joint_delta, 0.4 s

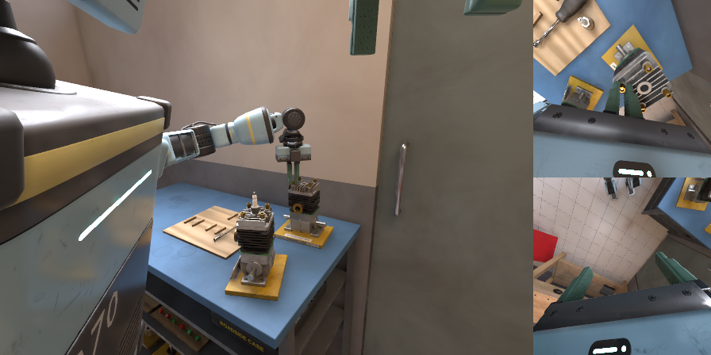R joints 143 19 -77 85 -53 115 -102, 358 -75 533, 0 0 -100, 0 100 0, 110. L joints 83 77 -57 84 83 -101 -87, 433 573 213, 0 1 -100, 100 -4 0, 9. Torso joints 486. Base. Camera 236 -255 489, 12 95 -30, 99 -14 -4

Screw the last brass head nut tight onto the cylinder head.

L499500502500500500438491 B500500500
